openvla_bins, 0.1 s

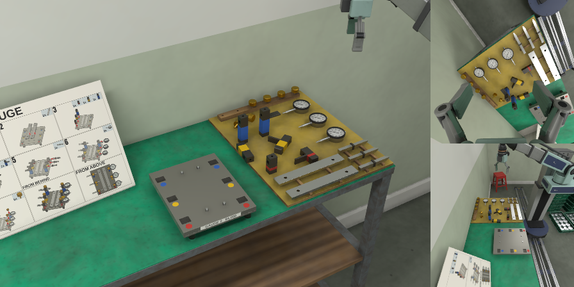R 376 -275 1364, 3 79 61, -7 61 -79, 96. Base. Camera 926, -3 -80 -60

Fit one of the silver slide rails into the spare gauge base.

115 142 116 129 142 139 255 128 128 128
